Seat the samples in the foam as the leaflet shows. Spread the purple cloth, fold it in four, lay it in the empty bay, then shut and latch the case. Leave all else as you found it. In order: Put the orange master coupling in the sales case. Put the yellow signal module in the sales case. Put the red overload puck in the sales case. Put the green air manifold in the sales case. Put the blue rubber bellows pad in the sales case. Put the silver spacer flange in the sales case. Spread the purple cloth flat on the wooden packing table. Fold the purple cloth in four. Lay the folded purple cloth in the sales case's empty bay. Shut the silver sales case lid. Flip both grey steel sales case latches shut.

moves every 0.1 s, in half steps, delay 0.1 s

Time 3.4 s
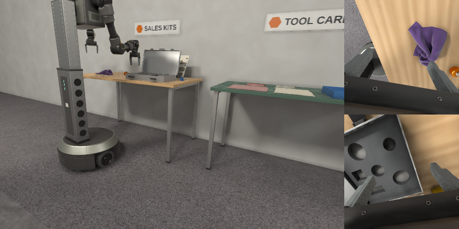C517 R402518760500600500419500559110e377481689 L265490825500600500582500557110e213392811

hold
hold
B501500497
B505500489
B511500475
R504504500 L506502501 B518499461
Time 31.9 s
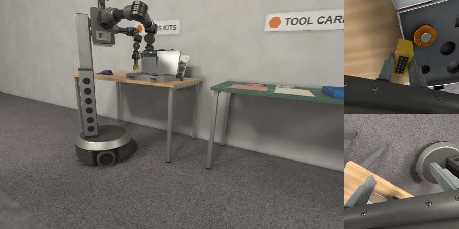C517 R454517637500600500406500465110e442428582 L402523778496600497561500421027e390428833

L542502480497446503500
L544502481497442503500e513498486
L547500480496438500500
L546500482496436500500
L546502482495434502500
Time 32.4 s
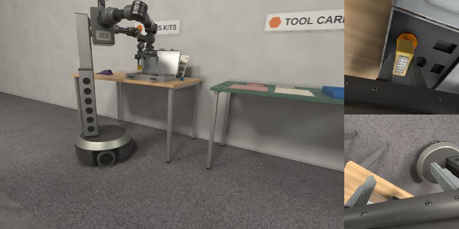C517 R454517637500600500406500465110e442427582 L414523772497600491593500463027e394429829

L548502482495432502500
L548502482494432499500
L549500481495432497500
L549500481495432497500e515504483
L550502482495432497500
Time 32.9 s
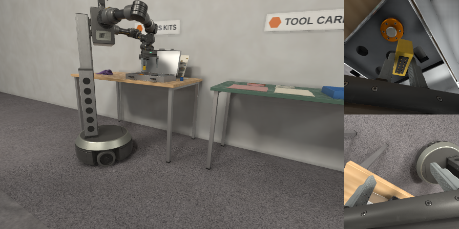C517 R454517637500600500406500465110e442428582 L427523767504599486597500525027e396433827

L549502485495432497500
L546504486497434497500
L546506486497438497500
L542514486497444497500
L535524490497452497500
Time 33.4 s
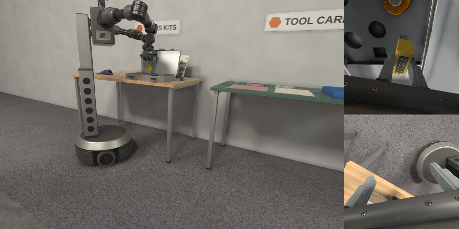C517 R454517637500600500406500465110e442427582 L440524763514598488565500576027e400436821

L521546492499470497500
L508560497499486497500
L502544501
hold
hold
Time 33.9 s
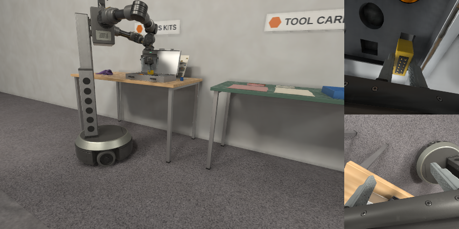C517 R454517637500600500406500465110e442428582 L444534762518598490549500587027e401445817

hold
hold
hold
L500504500
L499508502502498501500e504496495
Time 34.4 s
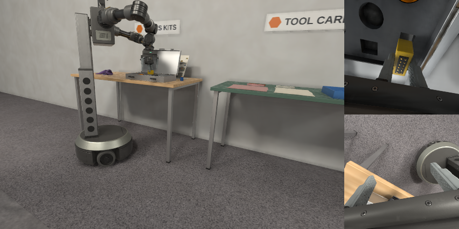C517 R454517637500600500406500465110e442427582 L444534762518598490549500587027e401445817

L498512504e505496494
L500512504
L500512504499500502500
L498512504499498502500
L499512502
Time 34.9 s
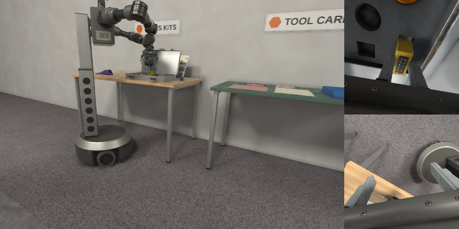C517 R454517637500600500406500465110e442428582 L444536763517598491548500588027e402445817

L499514502
L500514500
L500502500
hold
hold
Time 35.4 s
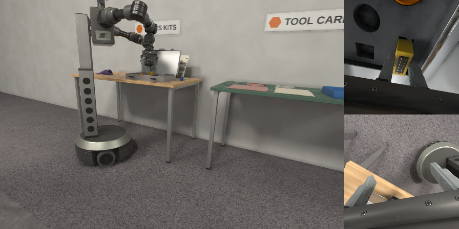C517 R454517637500600500406500465110e442428582 L444537763517598491547500588027e401447817

hold
hold
hold
L497502501
L497506501
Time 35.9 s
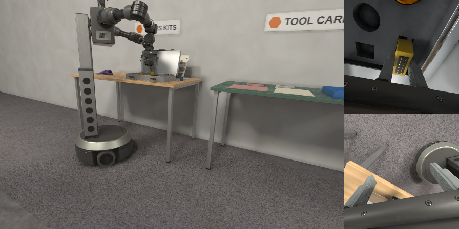C517 R454517637500600500406500465110e442428582 L444537763517598491547500588027e402447816

L498510504
L498514504502502501500
L500502500500500500500
L499502502501500503500
hold
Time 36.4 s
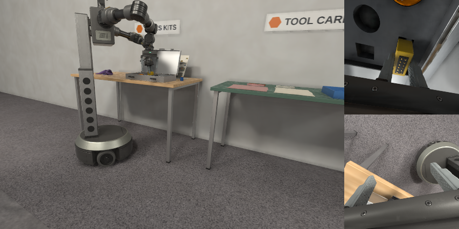C517 R454517637500600500406500465110e442428582 L444537763518598490547500588027e401447817

hold
hold
hold
hold
L499504502
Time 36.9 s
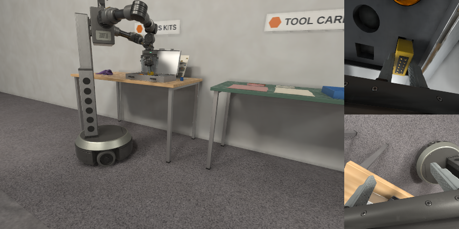C517 R454517637500600500406500465110e442427582 L444537763517598491548500588027e401447817

L498506499
L497510497
L499512497
L500512500
L500512500
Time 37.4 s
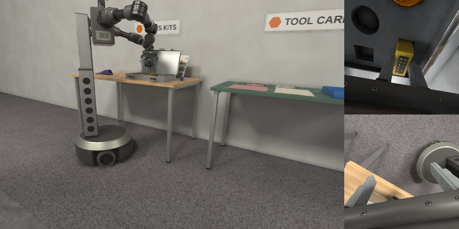C517 R454517637500600500406500465110e442427582 L444539763517598491548500588027e401448816

L500512500
L500514500
L500514500
L500514500
L500512500
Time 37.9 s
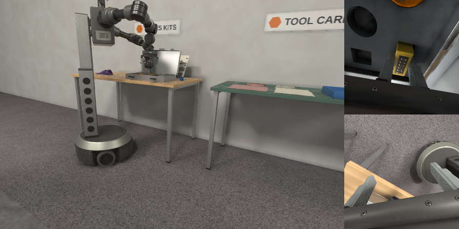C517 R454517637500600500406500465110e442428582 L444543763517598491548500588027e401450816

L500512500
L500502500
hold
hold
hold
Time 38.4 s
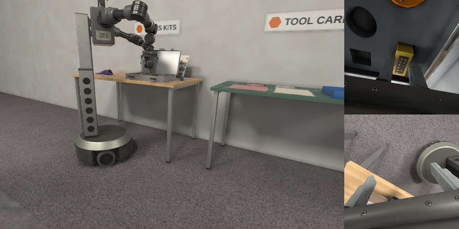C517 R454517637500600500406500465110e442428582 L444543763517598491548500588027e401451816

hold
hold
L500502500502500501510
hold
hold
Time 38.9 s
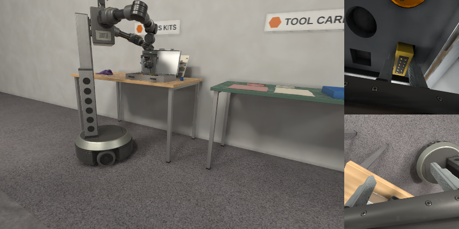C517 R454517637500600500406500465110e442428582 L444543763517598491548499588027e401451816

hold
hold
hold
L500480500
L500442500
L493416501500498500531
